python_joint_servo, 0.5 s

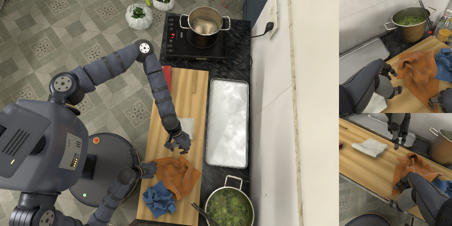R joints 15 19 -55 119 10 -82 65, 373 29 778, -19 33 -93, 98 8 -17, 17, tips 15 24 124, 16 69 125, 6 44 74, -10 40 66, -21 39 60. L joints 87 43 -110 106 65 -41 73, 513 91 852, -26 -32 -91, -96 16 22, 17, tips 15 -24 125, 15 -70 125, 6 -44 74, -10 -40 66, -22 -39 59. Torso joints 681. Base. Camera 484 -89 2007, -2 31 -95, 99 11 1
right.servo_j([0.268, 0.332, -0.956, 2.081, 0.182, -1.424, 1.130])
right.gripper.move(0.017)
right.move_thumb(0.015, 0.024, 0.124)
right.move_index(0.016, 0.069, 0.125)
right.move_middle(0.006, 0.044, 0.074)
right.move_ring(-0.010, 0.040, 0.066)
right.move_little(-0.021, 0.039, 0.060)
left.servo_j([1.513, 0.752, -1.921, 1.842, 1.143, -0.720, 1.282])
left.gripper.move(0.017)
left.move_thumb(0.015, -0.024, 0.125)
left.move_index(0.015, -0.070, 0.125)
left.move_middle(0.006, -0.044, 0.074)
left.move_ring(-0.010, -0.040, 0.066)
left.move_little(-0.022, -0.039, 0.059)
torso.move(0.681)
base.move(0.000, 0.000, 0.000)

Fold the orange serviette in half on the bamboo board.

right.servo_j([0.268, 0.332, -0.956, 2.078, 0.186, -1.425, 1.128])
right.gripper.move(0.018)
right.move_index(0.014, 0.071, 0.126)
right.move_middle(0.006, 0.044, 0.073)
right.move_ring(-0.010, 0.041, 0.066)
left.servo_j([1.404, 0.643, -1.948, 1.682, 1.097, -0.627, 1.291])
left.move_index(0.014, -0.069, 0.125)
left.move_middle(0.006, -0.044, 0.073)
left.move_ring(-0.010, -0.040, 0.065)
left.move_little(-0.021, -0.039, 0.059)
